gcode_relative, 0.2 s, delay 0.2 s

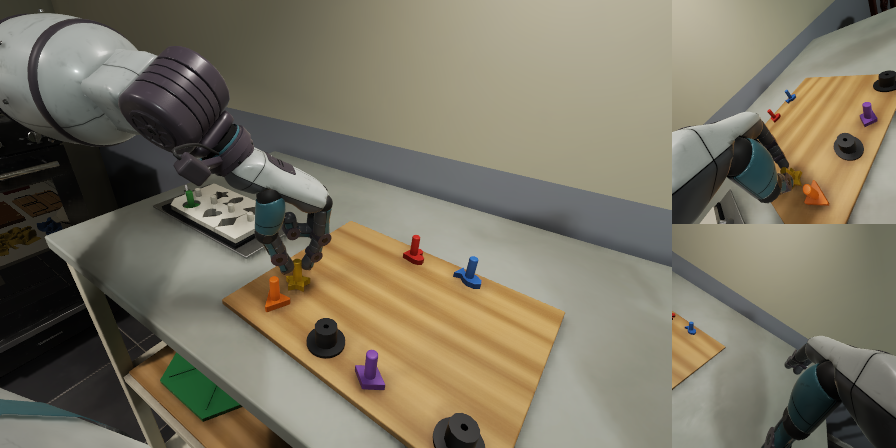R 383 -623 231, 1 0 -100, 94 -34 0, 119, tips 21 -14 152, 30 130 154, 6 130 155. L 555 -114 55, 0 0 -100, -64 77 0, 0, tips 21 -44 153, 24 -73 154, 9 -54 83. Camera 175 -281 362, 83 24 -51, 29 -96 3

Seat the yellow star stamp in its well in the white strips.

T2 G91 G1 X14.1 Y17.4 Z14.1 A0.0 B0.0 C2.9 S0.0
T2 M100 (middle) 0.0 -1.2 -1.0
